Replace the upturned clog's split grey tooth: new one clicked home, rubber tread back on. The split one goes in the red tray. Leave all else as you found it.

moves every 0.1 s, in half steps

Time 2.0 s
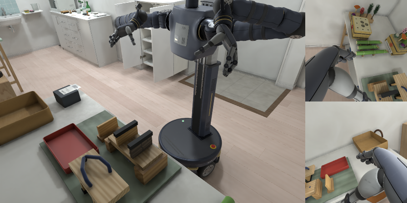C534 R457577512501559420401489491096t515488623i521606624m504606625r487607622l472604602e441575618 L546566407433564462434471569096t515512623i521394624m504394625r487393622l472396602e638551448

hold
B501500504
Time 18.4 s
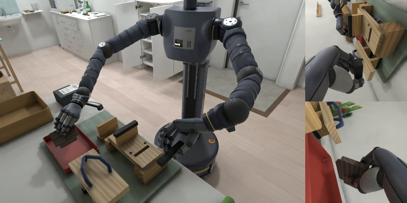C534 R402637405459559431536441428006t514538624i516559625m504558624r488556620l473556609e428591527 L509617357442560446568500427016t515469625i521438625m504438625r488426622l472425609e593594429

Re498484494
Ri504478490e497472487
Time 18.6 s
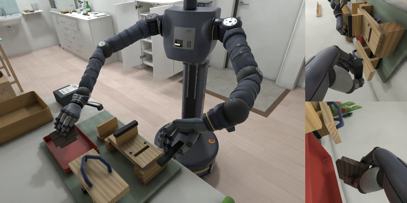C534 R402637405459559431536441428006t514538624i516559625m504558624r488556620l473556609e428590527 L509617357442560446568500427016t515469625i521438625m504438625r488426622l472425609e593594429

Re499468483
Re502470483
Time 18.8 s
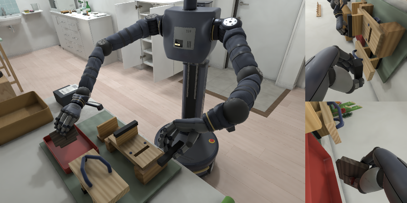C534 R402637405459559431536441428006t514538624i516559625m504557624r488556620l473556609e428587525 L509617357442560446568500427016t515469625i521438625m504438625r488426622l472425609e593594429

Re503470482
Re505470481
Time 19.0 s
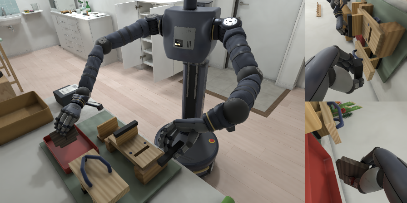C534 R402637405459559431536441428006t514538624i516559625m504557624r488556620l473556609e428584523 L509617357442560446568500427016t515469625i521438625m504438625r488426622l472425609e593594429

Re506470479
Re508472478
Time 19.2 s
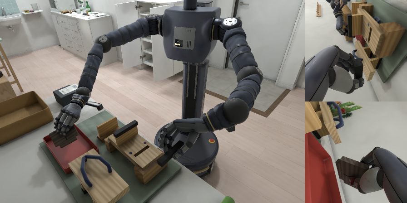C534 R402637405459559430536441428006t514537624i516559625m504557624r488556620l473556609e429580521 L509617357442560446568500427016t515469625i521438625m504438625r488426622l472425609e593594429

Re510474474
Re514470476
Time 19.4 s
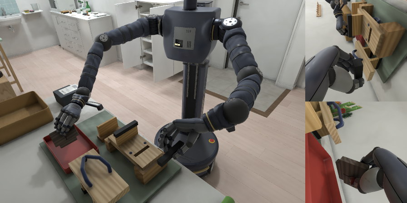C534 R402637405459559430536441428006t514537624i516559625m504557624r488556620l473556609e430577519 L509617357442560446568500427016t515469625i521438625m504438625r488426622l472425609e593595429

Re514476473
R500500500i503477489e515480477
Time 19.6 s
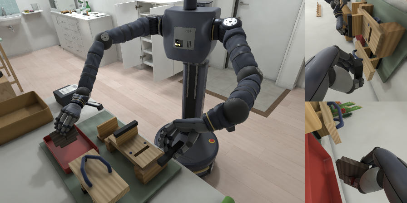C534 R402637405459559430536441428006t514537624i517559625m504558624r488556620l473556609e432575516 L509617357442560446568500427016t515469625i521438625m504438625r488426622l472425609e593594429

R500508500503498503500
R503520500504496505500t501529487i501479491r500499500
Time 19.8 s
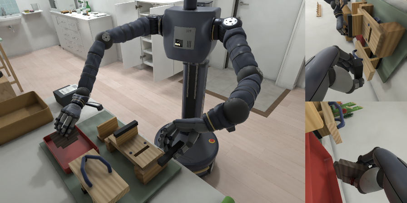C534 R402638405459559431538442428006t515536624i524556625m505558625r488558621l473556609e433574514 L509617357442560446568500427016t515469625i521438625m504438625r488426622l472425609e593594429

R501526502504494505500t501530486i497486494
R500526500503494503500e505530496
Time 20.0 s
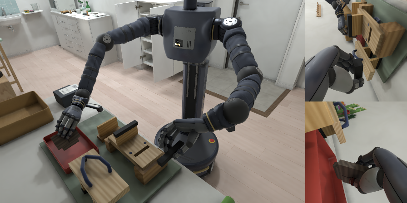C534 R402641405460559430541443428006t514536624i523557625m505558625r487558622l473556609e434576513 L509617357442560446568500427016t515469625i521438625m504438625r488426622l472425609e593594429

R500524500503494503500e506526501
R501526502504496505500e506524498
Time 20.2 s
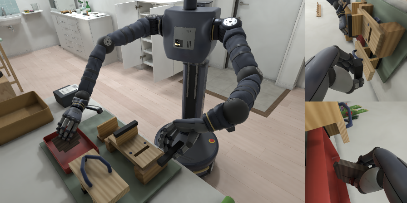C534 R402644405460560430543445428006t514536624i523557625m504558625r487558622l473556609e434579513 L509617357442560446568500427016t515469625i521438625m504438625r488426622l472425609e593594429

R503524500504496505500i498485493r500496499
R504524502504496505500
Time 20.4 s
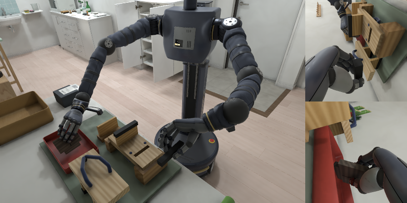C534 R402646405460560431544446428006t514536624i523557625m504558625r487558622l473556609e435581513 L509617357442560446568500427016t515469625i521438625m504438625r488426622l472425609e593594429

R501514502503496503500
R501504502
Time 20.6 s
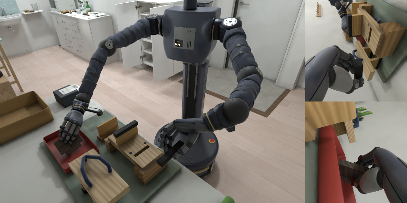C534 R402647405461560430546447428006t514536624i523557625m504558625r487558622l473556609e436583512 L509617357442560446568500427016t515469625i521438625m504438625r488426622l472425609e593594429

Rt503531486i497485494r501496498
hold
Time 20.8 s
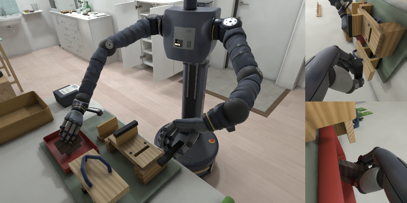C534 R402648406461560431546447428006t515536624i523558625m504558625r487558621l473556609e436583512 L509617357442560446568500427016t515469625i521438625m504438625r488426622l472425609e593594429

hold
Ri498483493r500497499
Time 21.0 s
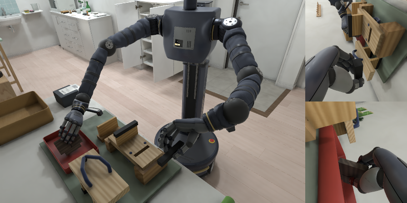C534 R402648406461560431546447428006t515537624i522558625m504558625r487557621l473556609e436583512 L509617357442560446568500427016t515469625i521438625m504438625r488426622l472425609e593594429

Rt501517494i499490496m500495498r500498500
R498500501t500502500i500499500m500499500r500499500
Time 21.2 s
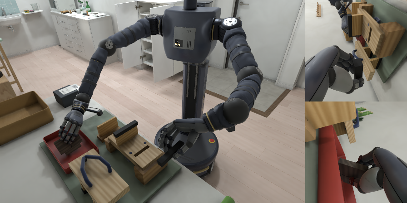C534 R402648406461560431546447428007t515536624i523558625m504558625r487557621l473556609e436583512 L509617357442560446568500427016t515469625i521438625m504438625r488426622l472425609e593594429

R497500503t500499500i500501500m500501500r500501500l500502500
R498500504t500498500i500503500m500503500r500503500l500503500
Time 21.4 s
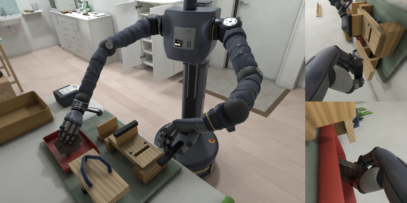C534 R402648406461560431546447428010t515534625i523559625m504559625r487558621l473557609e436583512 L509617357442560446568500427016t515469625i521438625m504438625r488426622l472425609e593594429

R498498504t500498499i500504500m500504500r500505500l500504500
R498498504t500493499i500507500m500507500r500508500l500510500
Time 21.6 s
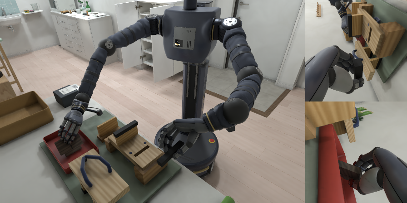C534 R402648406461560431546447428014t515533624i523562625m504561625r487561621l473559609e436582513 L509617357442560446568500427016t515469625i521438625m504438625r488426622l472425609e593594429

R497498505t500486499i499512500m500512500r500512500l500515500
R497500505t500489500i499509500r500510500
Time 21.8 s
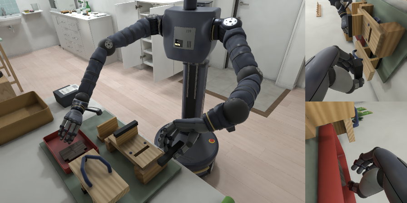C534 R401647407461560431546447428030t515524624i522569625m504569625r487569621l473570609e435582513 L509617357442560446568500427016t515469625i521438625m504438625r488426622l472425609e593594429

R495500507l500508500
R492500509i499502500r500503500l500504500
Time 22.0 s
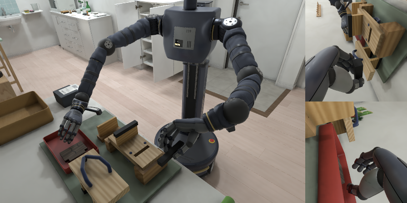C534 R401648407461560431546447428037t515521624i522572625m504572625r487572621l472574609e435582513 L509617357442560446568500427016t515469625i521438625m504438625r488426622l472425609e593594429

R490490516
R492476528501500502500
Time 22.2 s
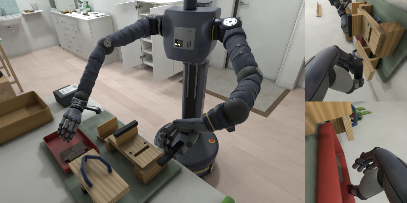C534 R400646409460560431546448428037t515520624i521573625m504573625r487573621l472575609e434581514 L509617357442560446568500427016t515469625i521438625m504438625r488426622l472425609e593594429

R509462536504498505500t500501500e455452555
R544454541510496512500e444450583
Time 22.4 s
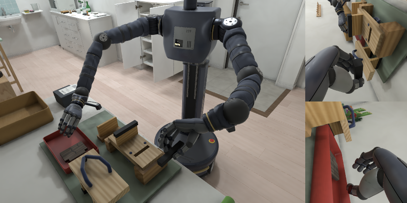C534 R401642414459561432548450427037t515521624i521573625m504573625r487573621l472575609e429576520 L509617357442560446568500427016t515469625i521438625m504438625r488426622l472425609e593594429

R572448539514496520500e451450585
R591446534515494524500e469442560 Le502500499
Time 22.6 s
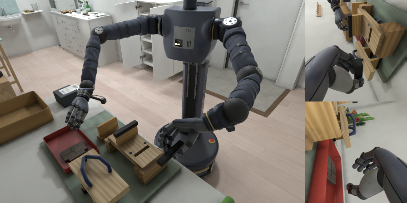C534 R409636418455561434552458426037t515521624i521573625m504573625r487573621l472575609e423571529 L509617357442560446568500427016t515469625i521438625m504438625r488426622l472425609e593594429

R599452532516492523500e490424526
R605464535520490525500e507410502
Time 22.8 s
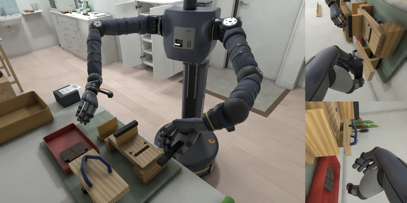C534 R420631422452560436558467425037t515521624i521573625m504573625r487573621l472575609e422563533 L509617357442560446568500427016t515469625i521438625m504438625r488426622l472425609e593594429

R608470540521492529500e520408486
R611486546521494529500e525424480
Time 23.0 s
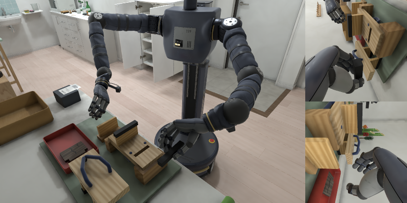C534 R432628426447559439563480425037t515521624i521573625m504573625r487573621l472575609e424553532 L509617357442560446568500427016t515469625i521438625m504438625r488426622l472425609e593594429

R609502547521494529500e529446469
R593516543519494526500e523476468
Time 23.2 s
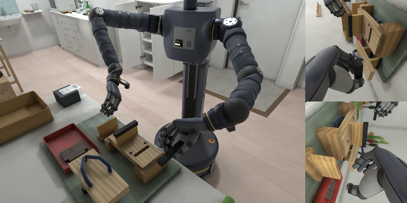C534 R444629431443558442566492426037t515521624i521573625m504573625r487573621l472575609e427547529 L509617357442560446568500427016t515469625i521438625m504438625r488426622l472425609e593594429

R569522534515496518500e514496476
R538516518509498511500e505502488
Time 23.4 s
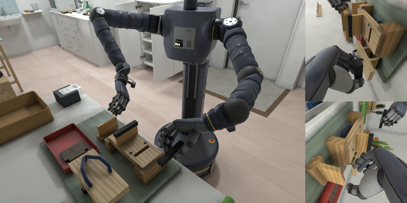C534 R450631435440558444568499426037t515521624i521573625m504573625r487573621l472575609e428546526 L509617357442560446568500427016t515469625i521438625m504438625r488426622l472425609e593594429

R514506507
hold
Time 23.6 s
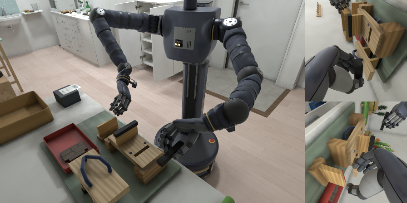C534 R450632435439557445568500426037t515521624i521573625m504573625r487573621l472575609e428547526 L509617357442560446568500427016t515469625i521438625m504438625r488426622l472425609e593594429

hold
R485516489497494497500e482542515
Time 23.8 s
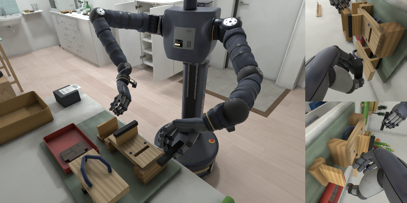C534 R450632435440557444568500427037t515521624i521573625m504573625r487573621l472575609e428547526 L509617357442560446568500427016t515469625i521438625m504438625r488426622l472425609e593594429

R472534479495488494500e466576534
R462542477496488495500e468588534
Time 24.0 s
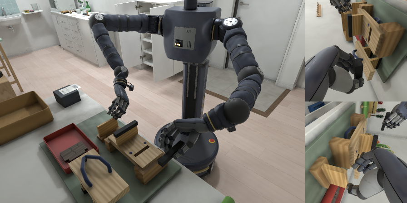C534 R447636432444557440571497430037t515521624i521573625m504573625r487573621l472575609e425554529 L510617357442560446568500427016t515469625i521438625m504438625r488426622l472425609e593594429

R465538477496492498500e477576529
R473534480e489564515
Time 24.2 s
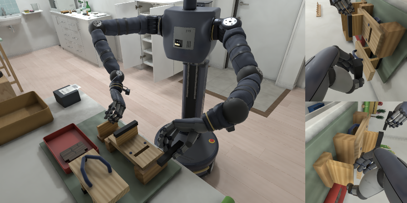C534 R443640429445557439573496432037t515521624i521573625m504573625r487573621l472575609e423563531 L509617357442560446568500427016t515469625i521438625m504438625r488426622l472425609e593594429

R482530484
R488516489
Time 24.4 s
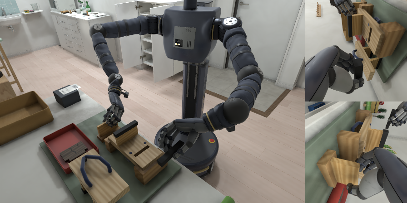C534 R442643428445557439573496432037t515521624i521573625m504573625r487573621l472575609e422567532 L509617357442560446568500427016t515469625i521438625m504438625r488426622l472425609e593594429

hold
hold
